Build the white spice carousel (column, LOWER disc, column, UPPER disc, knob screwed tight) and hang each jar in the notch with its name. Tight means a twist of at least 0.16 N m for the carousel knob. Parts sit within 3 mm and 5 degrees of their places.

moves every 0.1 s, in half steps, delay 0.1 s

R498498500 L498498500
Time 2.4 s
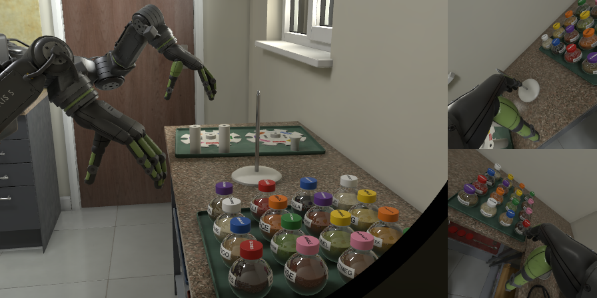C517 R459570434499600500600501502096t515488623i521606624m504606625r487607622l472604602e398556377 L478558560499600499400499499096t515512623i521394624m504394625r487393622l472396602e411550610

Lm500502500
Li498500500m500519499r500511501l500502501
Li496500500m500544485r500542494l502524507
Li495500500m502554462r502563467l506554496
Lm502539457r503549448l507560468
Li498500500m502516470r502521458l505536455
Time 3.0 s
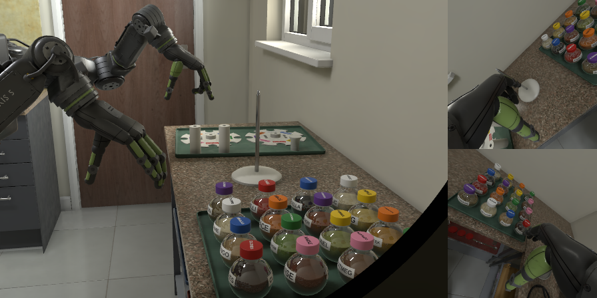C517 R459570434499600500600501502096t515488623i521606624m504606625r487607622l472604602e398556377 L478558560499600499400499499073t515512623i516396624m506453590r489458589l477452596e411550610

Ll501510466
Lm500501494
Lm500500496r500500498l500498495
Rm500498500 Lr500500498l500499497
Ri498500500m500481499r500489501l500498501 Lr500500498l501500498
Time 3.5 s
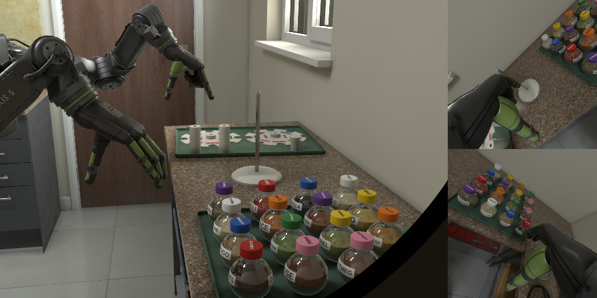C517 R459570435499600500600501502096t515488623i521606624m504606625r487607622l472604602e398556377 L478558560499600499400499499072t515512623i515394624m506456575r490460569l478461561e411550610

Ri496500500m500456485r500458494l502476507 Lr500500498
Ri495500500m502446462r502437467l506446496
Rm502461457r503451448l507440468
Ri498500500m502484470r502479458l505464455 Lr500499499
Rl501490466
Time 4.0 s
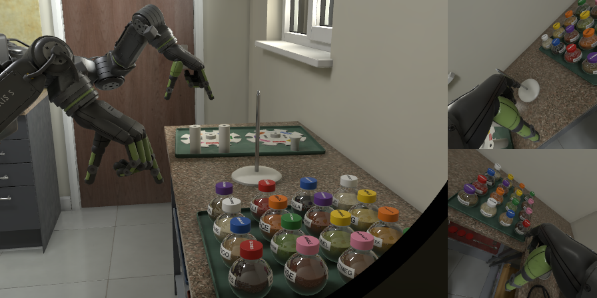C517 R459570435499600500600501502071t515488623i516604624m506544581r490539574l479538576e398556377 L478558560499600499400499499072t515512623i515394624m506456575r490460567l479461560e411550610

Rm500499494
Rm500500496r500500498l500502495
R498492500r500500498l500501497 L498492500
R498478500r500500498l501500498e502482500 L498478500e500482500
R498464500r500500498e500466500 L498464500e500466500
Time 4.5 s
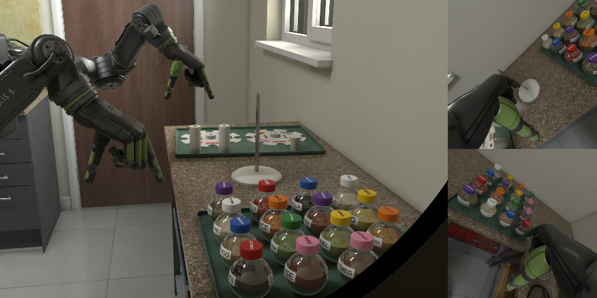C517 R459567434499600500600501502072t515488623i515606624m506544575r490539568l479539560e398555377 L478555560499600499400499499072t515512623i515394624m506456575r490460567l479461560e412548610

R498460500e498460500 L498460500e498460500
R498472500e498470500 L496472501e498472500
R498486500r500501499 L496486501e500488500
hold
R496498501 L498498500
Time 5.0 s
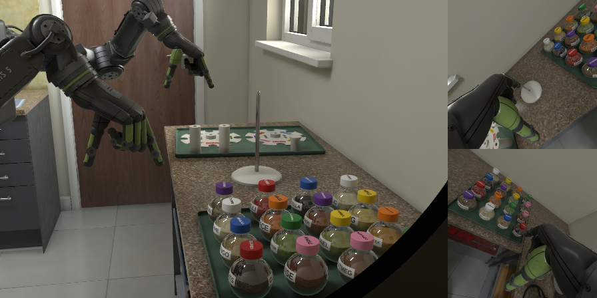C517 R459563434499600500600501502072t515488623i515606624m506544575r490540567l479539560e398549377 L478551560499600499400499499072t515512623i515394624m506456575r490460567l479461560e411542610

hold
hold
hold
B501505498
B504515495
B507525490
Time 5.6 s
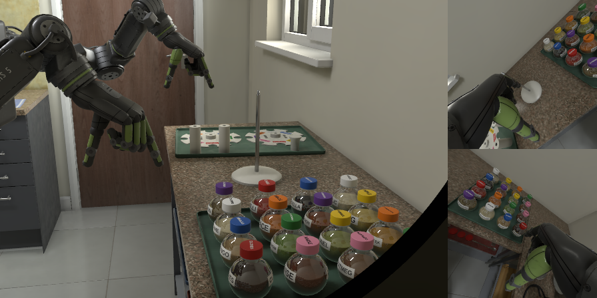C517 R459563435499600500600501501072t515488623i515606624m506544575r490540567l479539560e398549380 L478550560499600500400499499072t515512623i515394624m506456575r490460567l479461560e413542612

B509535487
B511543484
B514550482
B515555479
B516558478
